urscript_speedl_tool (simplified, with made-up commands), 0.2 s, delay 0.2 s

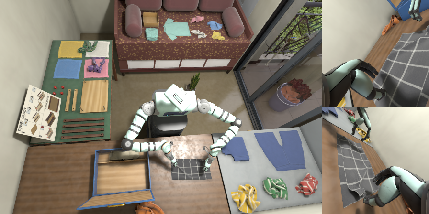R 242 1513 261, 11 98 -16, 58 -19 -79, 41, tips 13 12 105, 17 66 105, 3 66 105. L 503 1503 231, -4 99 -11, 30 11 95, 41, tips 13 -12 104, 18 -66 106, 3 -66 105. Base. Camera 1580, 8 89 45, 100 -9 0

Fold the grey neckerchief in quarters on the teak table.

right: speedl(in_tool([-0.006, -0.031, -0.033, 0.15, 0.03, -0.32]), a=5)
right: rq_move(124)
right: set_thumb([0.000, 0.000, 0.000])
right: set_index([0.000, 0.000, 0.000])
right: set_middle([0.000, 0.000, 0.000])
left: speedl(in_tool([0.088, -0.078, -0.027, -0.10, -0.05, -0.50]), a=5)
left: rq_move(126)
left: set_thumb([0.000, 0.000, 0.000])
left: set_index([0.000, 0.000, 0.000])
left: set_middle([0.000, 0.000, 0.000])
set_base([0.000, 0.000, 0.00])
